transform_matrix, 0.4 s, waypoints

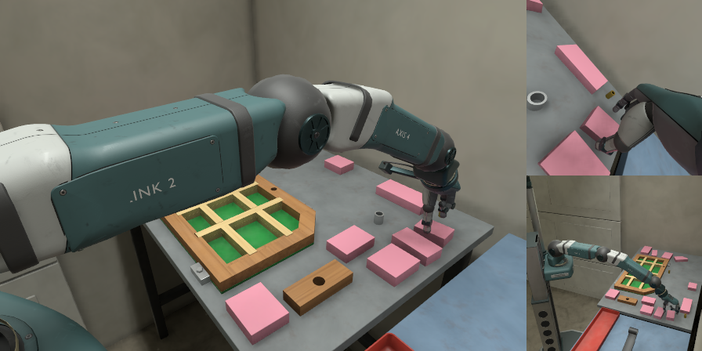R 719 -424 46, -3 -4 -100, 86 -50 0, 40, tips 15 9 125, 15 85 125, 6 44 74. Base. Camera -5 -288 524, 83 30 -48, 31 -95 -5
matrix: 0.502 0.865 -0.026 0.719 0.864 -0.503 -0.038 -0.424 -0.046 -0.003 -0.999 0.046; gripper: 0.040; thumb: 0.015 0.009 0.125; index: 0.015 0.085 0.125; middle: 0.006 0.044 0.074
base: 0.000 0.000 0.000

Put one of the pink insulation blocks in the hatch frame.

matrix: 0.499 0.866 -0.023 0.719 0.865 -0.500 -0.043 -0.424 -0.048 0.002 -0.999 0.026
